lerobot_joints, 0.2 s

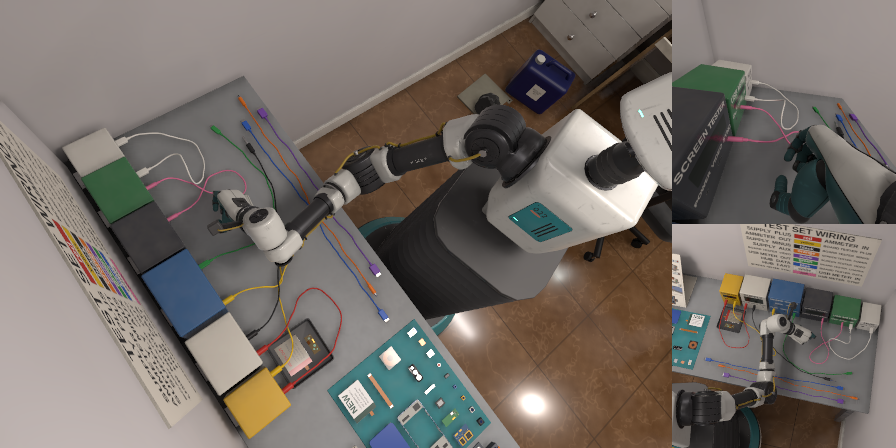R joints 16 31 85 -13 -98 124, 430 -571 66, 35 -24 -91, -57 -82 0, 11, tips 17 28 106, 17 66 108, 6 44 74, -10 40 66, -22 39 59. Torso joints 334. Base. Camera 623 -277 1118, -34 -5 -94, -61 77 18
{"j1.pos": 15.9, "j2.pos": 31.3, "j3.pos": 84.6, "j4.pos": -13.4, "j5.pos": -98.1, "j6.pos": 123.7, "grip.pos": 12, "thumb_x.pos": 17.3, "thumb_y.pos": 28.2, "thumb_z.pos": 106.2, "index_x.pos": 17.3, "index_y.pos": 65.7, "index_z.pos": 108.1, "middle_x.pos": 6.3, "middle_y.pos": 43.6, "middle_z.pos": 74.1, "ring_x.pos": -10.1, "ring_y.pos": 40.0, "ring_z.pos": 66.0, "little_x.pos": -21.6, "little_y.pos": 39.2, "little_z.pos": 59.3, "t1.pos": 334.5, "forward.pos": 0.0, "left.pos": 0.0, "turn_left.pos": 0.0}

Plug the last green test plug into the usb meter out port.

{"j1.pos": 11.9, "j2.pos": 37.7, "j3.pos": 85.1, "j4.pos": -6.4, "j5.pos": -101.5, "j6.pos": 132.1, "grip.pos": 12, "thumb_x.pos": 17.3, "thumb_y.pos": 28.1, "thumb_z.pos": 106.2, "index_x.pos": 17.0, "index_y.pos": 65.7, "index_z.pos": 108.0, "middle_x.pos": 6.3, "middle_y.pos": 43.2, "middle_z.pos": 73.6, "ring_x.pos": -10.2, "ring_y.pos": 40.0, "ring_z.pos": 66.1, "little_x.pos": -20.8, "little_y.pos": 39.3, "little_z.pos": 58.5, "t1.pos": 334.5, "forward.pos": 0.1, "left.pos": 0.0, "turn_left.pos": 0.0}
